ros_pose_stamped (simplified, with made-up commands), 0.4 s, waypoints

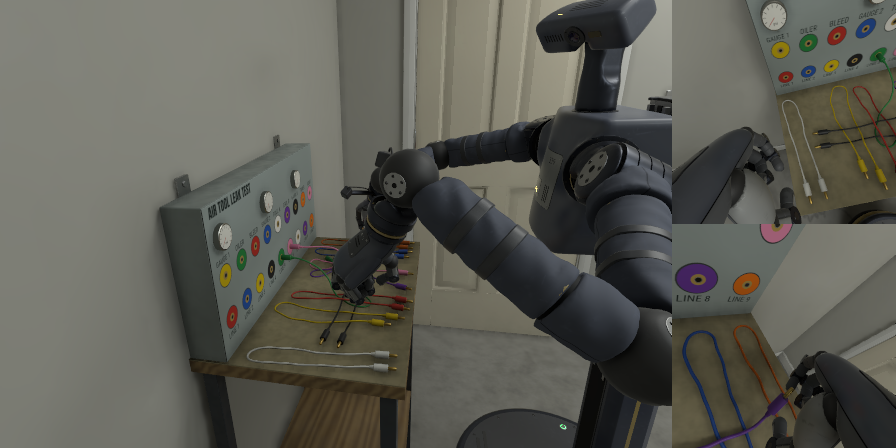R 548 -196 902, 0 0 -100, 51 -86 0, 19, tips 17 23 107, 17 71 108, 6 43 74, -10 40 66, -21 39 60. L 451 361 1040, -22 -39 -89, -94 -17 31, 11, tips 17 -28 106, 18 -65 108, 7 -43 75, -10 -40 66, -22 -39 60. Base. Camera 369 932 1369, 22 -91 -35, -98 -22 -5
right_pose: {position: {x: 0.5483, y: -0.1956, z: 0.9022}, orientation: {x: -0.965, y: -0.264, z: 0.001, w: 0.001}}
right_gripper: {position: 0.0194}
right_thumb: {thumb_x: 0.0169, thumb_y: 0.0231, thumb_z: 0.1066}
right_index: {index_x: 0.0167, index_y: 0.0715, index_z: 0.1079}
right_middle: {middle_x: 0.0065, middle_y: 0.0434, middle_z: 0.0742}
right_ring: {ring_x: -0.0100, ring_y: 0.0402, ring_z: 0.0663}
right_little: {little_x: -0.0210, little_y: 0.0390, little_z: 0.0597}
left_pose: {position: {x: 0.4515, y: 0.3612, z: 1.0396}, orientation: {x: 0.765, y: -0.601, z: 0.034, w: 0.228}}
left_gripper: {position: 0.0108}
left_thumb: {thumb_x: 0.0175, thumb_y: -0.0285, thumb_z: 0.1064}
left_index: {index_x: 0.0175, index_y: -0.0654, index_z: 0.1077}
left_middle: {middle_x: 0.0067, middle_y: -0.0432, middle_z: 0.0749}
left_ring: {ring_x: -0.0100, ring_y: -0.0401, ring_z: 0.0664}
left_little: {little_x: -0.0215, little_y: -0.0391, little_z: 0.0596}
base: {forward: 0.0000, left: 0.0000, turn_left: 0.000}

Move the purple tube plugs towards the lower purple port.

right_pose: {position: {x: 0.5314, y: -0.1548, z: 0.9214}, orientation: {x: -0.892, y: -0.449, z: -0.037, w: 0.022}}
right_gripper: {position: 0.0094}
right_thumb: {thumb_x: 0.0178, thumb_y: 0.0325, thumb_z: 0.1041}
right_index: {index_x: 0.0182, index_y: 0.0613, index_z: 0.1049}
right_middle: {middle_x: 0.0065, middle_y: 0.0434, middle_z: 0.0732}
right_ring: {ring_x: -0.0099, ring_y: 0.0402, ring_z: 0.0644}
right_little: {little_x: -0.0211, little_y: 0.0391, little_z: 0.0594}
left_pose: {position: {x: 0.4512, y: 0.3612, z: 1.0398}, orientation: {x: 0.765, y: -0.601, z: 0.034, w: 0.228}}
left_gripper: {position: 0.0111}
left_thumb: {thumb_x: 0.0174, thumb_y: -0.0276, thumb_z: 0.1068}
left_index: {index_x: 0.0171, index_y: -0.0660, index_z: 0.1074}
left_ring: {ring_x: -0.0100, ring_y: -0.0402, ring_z: 0.0669}
left_little: {little_x: -0.0213, little_y: -0.0391, little_z: 0.0594}
